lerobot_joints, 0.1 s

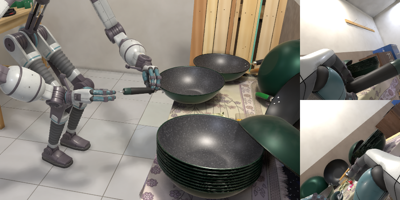R joints 30 64 -61 111 85 56 33, 512 -238 671, 62 78 -12, 78 -58 24, 70, tips 22 13 153, 30 103 155, 6 103 154. L joints 40 29 -42 99 -46 6 88, 656 -55 645, 42 -67 -61, -58 32 -75, 23, tips 22 -37 153, 29 -80 155, 6 -80 153. Torso joints 373. Base. Camera 1252 -1411 1347, -36 81 -46, 91 42 2
{"right_j1.pos": 29.7, "right_j2.pos": 63.6, "right_j3.pos": -61.4, "right_j4.pos": 111.2, "right_j5.pos": 84.6, "right_j6.pos": 55.5, "right_j7.pos": 33.0, "right_grip.pos": 59, "right_thumb_x.pos": 21.6, "right_thumb_y.pos": 12.7, "right_thumb_z.pos": 152.8, "right_index_x.pos": 29.9, "right_index_y.pos": 103.0, "right_index_z.pos": 154.5, "right_middle_x.pos": 6.0, "right_middle_y.pos": 103.2, "right_middle_z.pos": 154.1, "left_j1.pos": 39.8, "left_j2.pos": 28.9, "left_j3.pos": -42.2, "left_j4.pos": 99.4, "left_j5.pos": -46.2, "left_j6.pos": 5.9, "left_j7.pos": 87.5, "left_grip.pos": 19, "left_thumb_x.pos": 21.8, "left_thumb_y.pos": -36.7, "left_thumb_z.pos": 153.2, "left_index_x.pos": 29.0, "left_index_y.pos": -80.3, "left_index_z.pos": 154.6, "left_middle_x.pos": 5.9, "left_middle_y.pos": -79.6, "left_middle_z.pos": 153.5, "t1.pos": 373.0, "forward.pos": 0.0, "left.pos": 0.0, "turn_left.pos": 0.0}

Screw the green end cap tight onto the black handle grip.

{"right_j1.pos": 29.3, "right_j2.pos": 67.9, "right_j3.pos": -62.1, "right_j4.pos": 111.9, "right_j5.pos": 83.7, "right_j6.pos": 57.8, "right_j7.pos": 36.7, "right_grip.pos": 59, "right_thumb_x.pos": 21.8, "right_thumb_y.pos": 12.2, "right_thumb_z.pos": 152.8, "right_index_x.pos": 29.8, "right_index_y.pos": 103.3, "right_index_z.pos": 154.5, "right_middle_x.pos": 6.1, "right_middle_y.pos": 103.4, "right_middle_z.pos": 154.1, "left_j1.pos": 39.8, "left_j2.pos": 28.9, "left_j3.pos": -42.1, "left_j4.pos": 99.4, "left_j5.pos": -46.0, "left_j6.pos": 5.9, "left_j7.pos": 87.7, "left_grip.pos": 7, "left_thumb_x.pos": 24.2, "left_thumb_y.pos": -58.2, "left_thumb_z.pos": 147.0, "left_index_x.pos": 28.8, "left_index_y.pos": -67.5, "left_index_z.pos": 151.2, "left_middle_x.pos": 6.2, "left_middle_y.pos": -73.3, "left_middle_z.pos": 151.2, "t1.pos": 373.4, "forward.pos": 0.0, "left.pos": -0.1, "turn_left.pos": 0.0}
